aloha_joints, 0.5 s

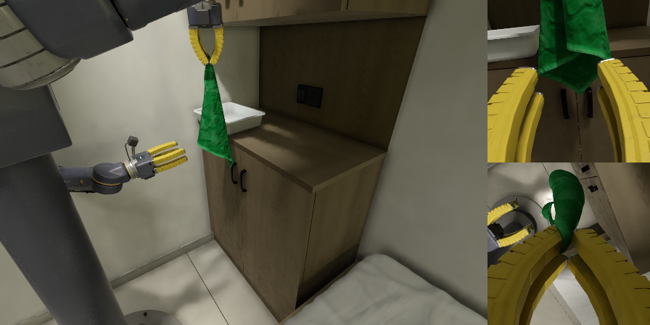R joints 113 35 -97 115 133 -97 -107, 521 -108 1188, 14 10 -98, 59 -81 0, 0. L joints 4 22 -69 119 -64 -59 -80, 413 -35 909, 93 -35 12, -36 -93 1, 57. Camera -66 -660 1260, 71 52 -47, 58 -81 -2
[0.072, 0.382, -1.206, 2.080, -1.112, -1.037, -1.401, 0.52, 1.978, 0.608, -1.686, 2.012, 2.318, -1.695, -1.866, 0.00]

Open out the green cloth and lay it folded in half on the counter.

[0.221, 0.332, -1.288, 1.544, -1.839, -1.299, -0.386, 0.43, 1.978, 0.608, -1.686, 2.012, 2.318, -1.695, -1.865, 0.00]
